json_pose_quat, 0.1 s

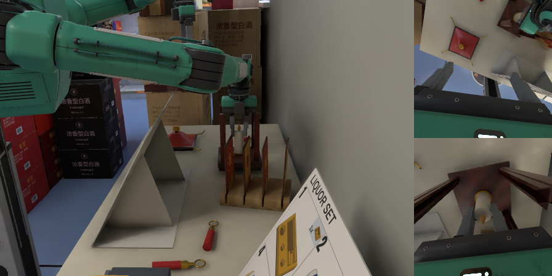R 644 71 116, -1 0 -100, 97 -26 -1, 30. L 508 216 398, 0 0 -100, 0 -100 0, 110. Base. Camera 321 -1038 528, 18 92 -35, 98 -20 -4
{"right": {"position": [0.644, 0.071, 0.116], "rotation": [0.002, -0.793, -0.610, 0.002], "gripper": 0.030}, "left": {"position": [0.508, 0.216, 0.398], "rotation": [0.001, 1.000, -0.001, -0.001], "gripper": 0.110}, "base": [0.000, 0.000, 0.000]}

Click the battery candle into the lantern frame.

{"right": {"position": [0.644, 0.072, 0.112], "gripper": 0.000}}
